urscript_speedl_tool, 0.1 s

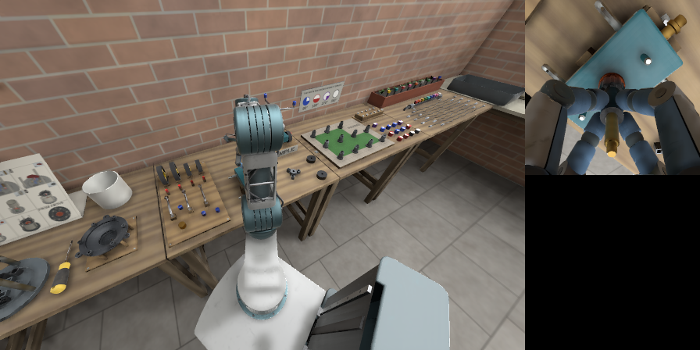R -58 557 587, 0 100 0, 87 0 49, 17, tips 0 -19 156, 18 0 157, 0 18 157, -19 0 157. Base. Head -54 46. Camera 1557, 0 72 69, 100 0 0

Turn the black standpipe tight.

speedl(in_tool([0.000, 0.000, 0.000, 0.00, 0.00, 0.79]), a=5)
rq_move(251)
set_thumb([0.000, 0.000, 0.000])
set_index([0.000, 0.000, 0.000])
set_middle([0.000, 0.000, 0.000])
set_ring([0.000, 0.000, 0.000])
set_base([0.000, 0.000, 0.00])
set_head([0.00, 0.00])
